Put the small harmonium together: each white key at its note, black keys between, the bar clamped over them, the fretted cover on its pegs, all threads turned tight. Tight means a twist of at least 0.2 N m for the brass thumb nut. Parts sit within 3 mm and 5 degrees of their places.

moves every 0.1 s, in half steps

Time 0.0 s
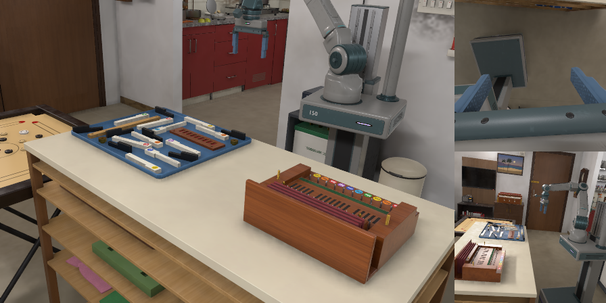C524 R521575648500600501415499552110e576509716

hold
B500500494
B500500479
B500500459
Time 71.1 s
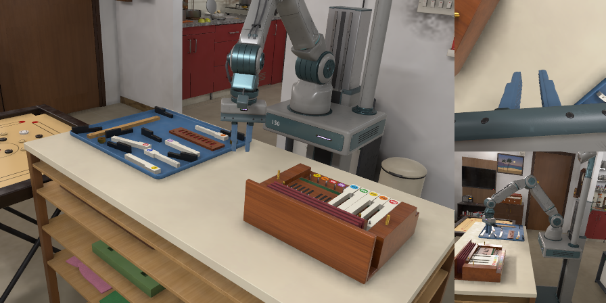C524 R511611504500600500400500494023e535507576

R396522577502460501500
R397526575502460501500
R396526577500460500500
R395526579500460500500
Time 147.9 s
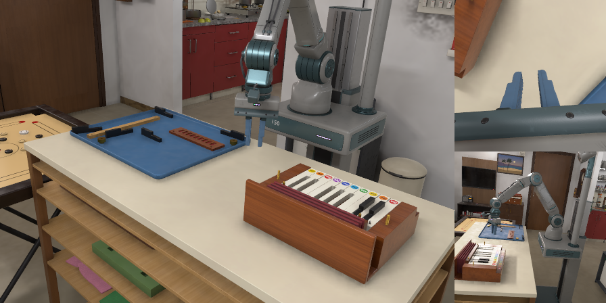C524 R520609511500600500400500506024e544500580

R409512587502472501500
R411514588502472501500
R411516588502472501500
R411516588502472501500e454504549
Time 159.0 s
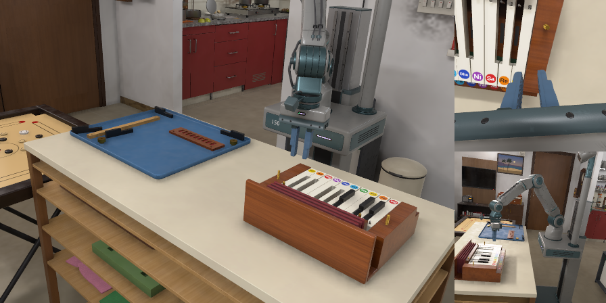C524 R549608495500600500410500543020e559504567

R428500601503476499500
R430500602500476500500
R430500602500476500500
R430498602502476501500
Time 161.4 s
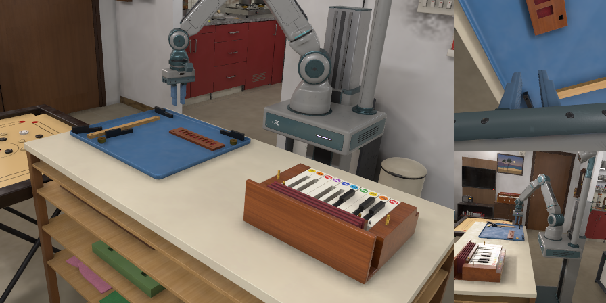C524 R456619626500600500421500438023e522500633

R431512601500476500500
R432512599500476500500
R434512596502478501500
R448510576502482501500
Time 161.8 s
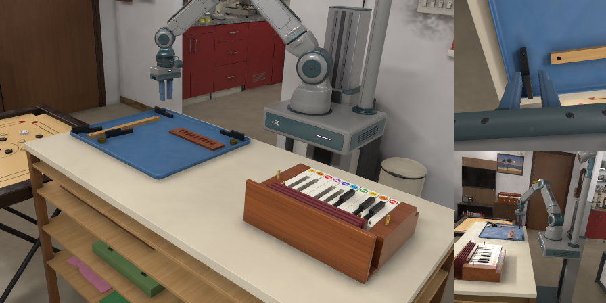C524 R441622647501600500433500426023e513510645

R465506553502488501500
R480502528502494501500
hold
hold
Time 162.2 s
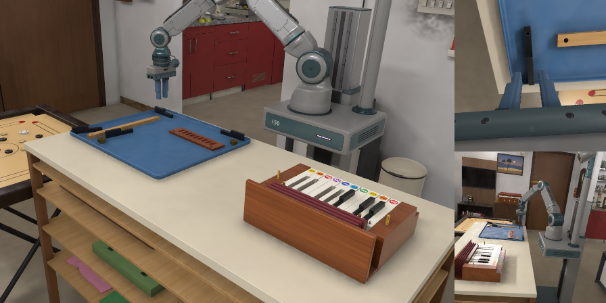C524 R438623653500600500436501423023e510514649

R500500500500500500500
R500500500
R500502500
R500512500
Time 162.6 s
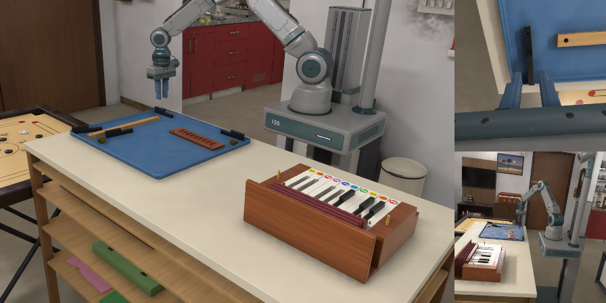C524 R437623653500600500436500423023e510514649

R500524500
R500538500497502501500
R500546500
R499542502500502500500
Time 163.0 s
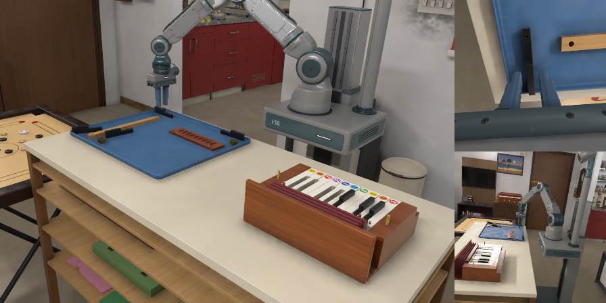C524 R437632653500600499435500424023e508518651

R500534500
R500520500
R500512500
R500506500
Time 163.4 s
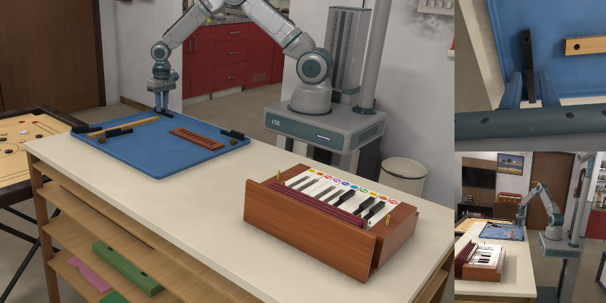C524 R437636653500600500435500424023e505521651

hold
hold
R500498500500500500477
hold
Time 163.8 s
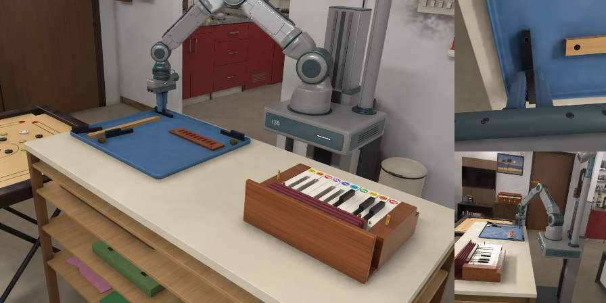C524 R437636653500600500435500424010e505521651

hold
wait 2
R500492500
R500480500
R511464486500504500500
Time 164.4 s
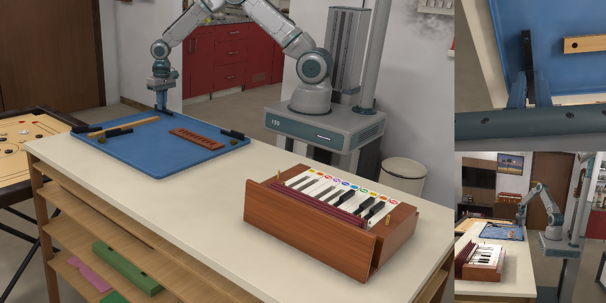C524 R438633653500600500435500424010e506520651

R525450466500508500500
R543452437501514498500
R558466413500522496500
R568478401499524494500
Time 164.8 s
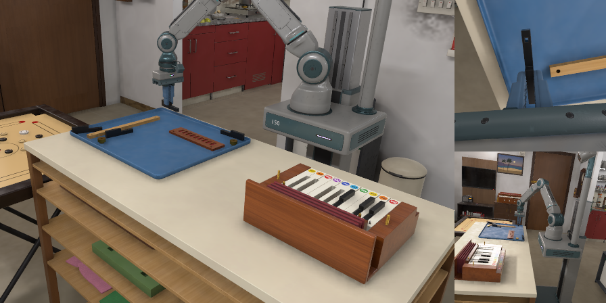C524 R448624638502600500426501433010e513509643

R572478399498524496500
R572478399498526496500
R572478399499526494500
R570480398499524494500
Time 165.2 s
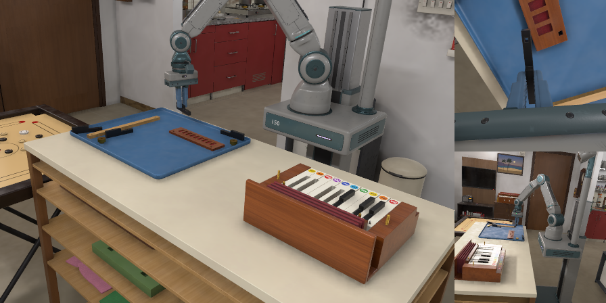C524 R462620618504600499416503446010e522500631

R570480398499524497500
R570480398498524496500
R571478396498524496500
R570478398499524494500
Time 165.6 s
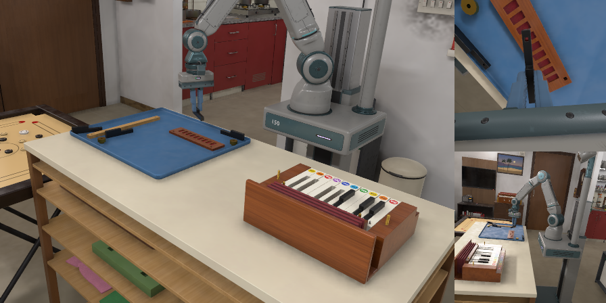C524 R479615593506600497407505465010e532494620

R570478398499524494500
R570480398498524496500
R572480399498526496500
R570478398496526495500
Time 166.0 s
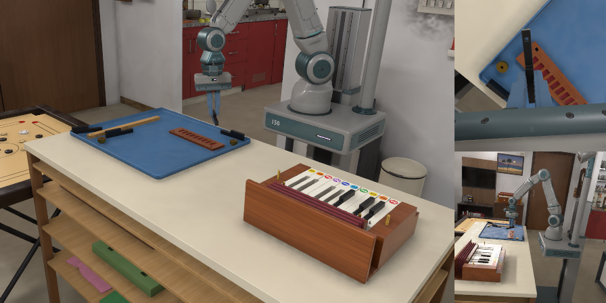C524 R495610571508600495402507483010e540490612

R570478398496524495500
R570478398497524498500
R570478398497524498500
R571482396496524495500
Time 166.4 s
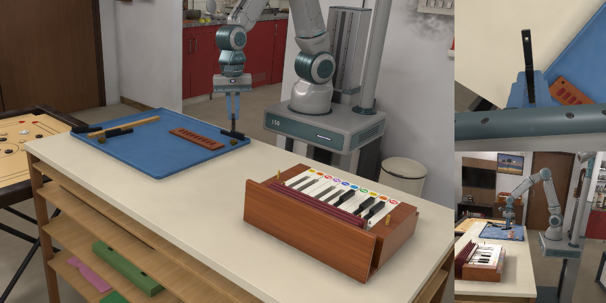C524 R511606549509599492400509501010e547489606

R571486396496524495500
R569490395497524498500
R571494396497524498500
R571498396495526497500
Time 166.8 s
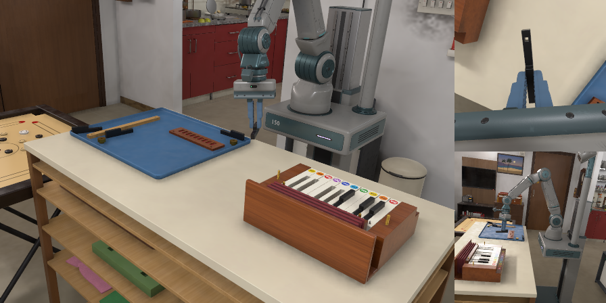C524 R524604529509599489402511517010e550490597

R568498396495526497500
R569498395497524498500
R571500396497524498500
R571500396495526497500
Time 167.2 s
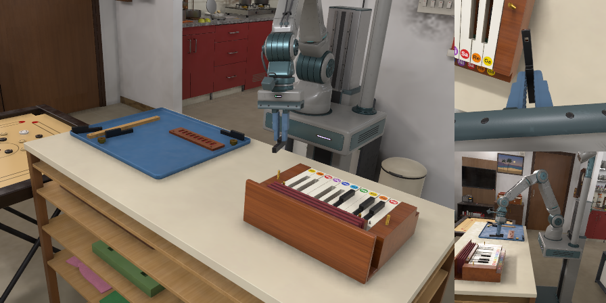C524 R542604504508599485408513537010e553494585

R570498398494526499500
R571498396494524499500
R571500396496524500500
R568500396496524500500
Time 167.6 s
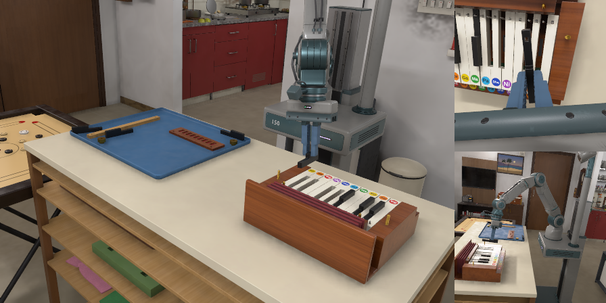C524 R557604481505598481417515553010e560500571

R568500396494524499500
R556514417497520498500
R538536446498514499500
R518542471
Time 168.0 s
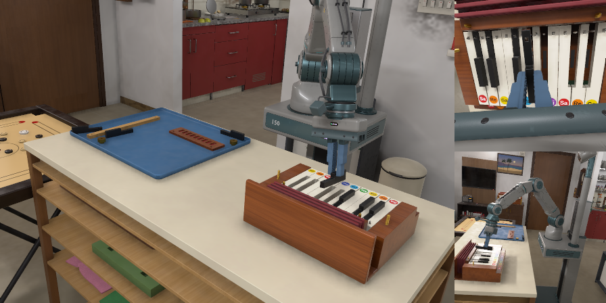C524 R568609466504598479425516564010e567510558

R506532490497502501500
R498518499
R499508502
hold
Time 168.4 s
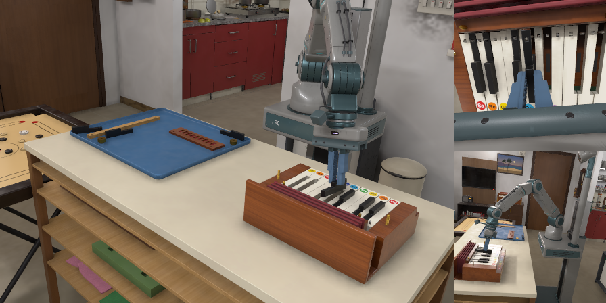C524 R569613465503597478425517564010e568512555

hold
R499498502
R497500501
R498504499
R498506499
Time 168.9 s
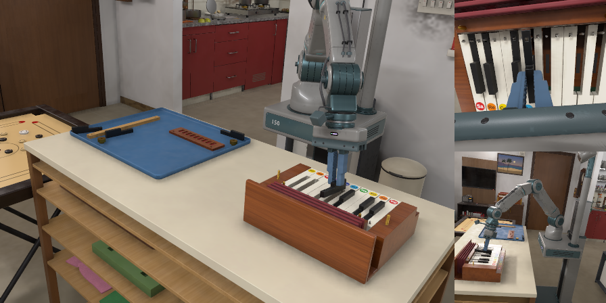C524 R568613465503597478425517564010e568512555

R498506499499500502500
R499506502
R498504503
R498504503504500500500
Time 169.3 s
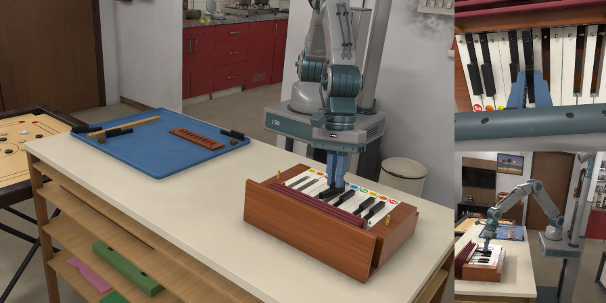C524 R568614465502597478425516564010e568513555

R499504502509502501500
R502506501512502503500
R503506499515502507500
R502506497515502509500
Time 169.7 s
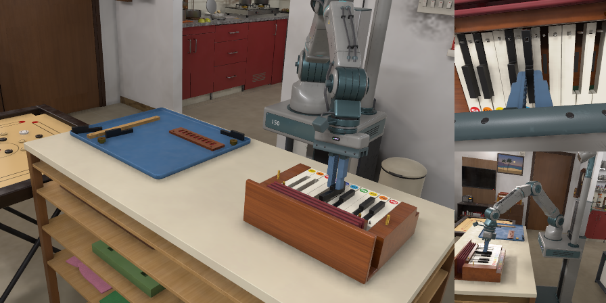C524 R568615465499599487425508566010e570516552

R503508495515500507500
R502508497515500502500
R501508498514500499500
R498510499509500496500
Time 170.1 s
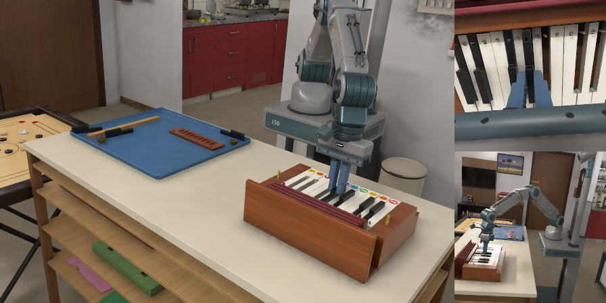C524 R569617465497600498425499567010e572522547

R498510499506500494500
R500510500505500496500
R501506498
R500502500501500498500
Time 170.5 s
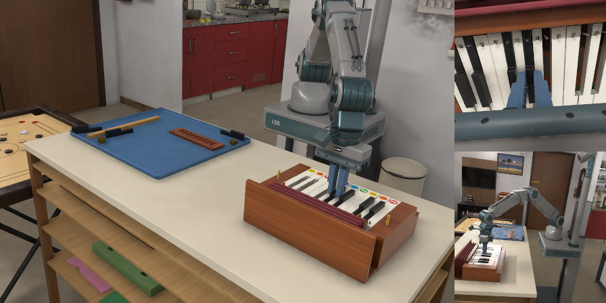C524 R568619464499600501426499567010e570525545

hold
R500502500
hold
R500502500500500500510
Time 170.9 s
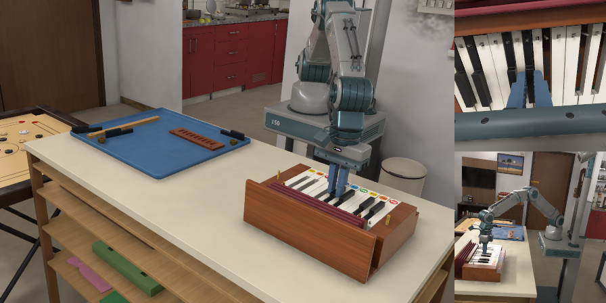C524 R568619464500600501426499567011e570525545

R500502500500500500504
hold
hold
R500492500
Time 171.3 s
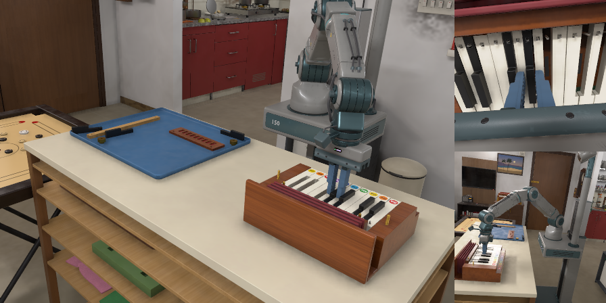C524 R569619464500600501425499567014e570525545

R499480502
R491462506500504500500
R477446519500512500500
R453450539500528500503
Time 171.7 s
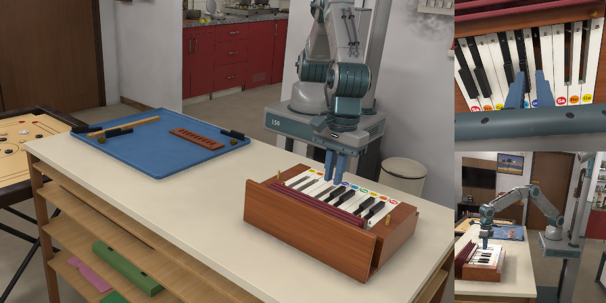C524 R565610467499600501430499571014e570521548

R423474563501546498500
R403494577501556498504
R397500580500560500500
R399498581500560500500
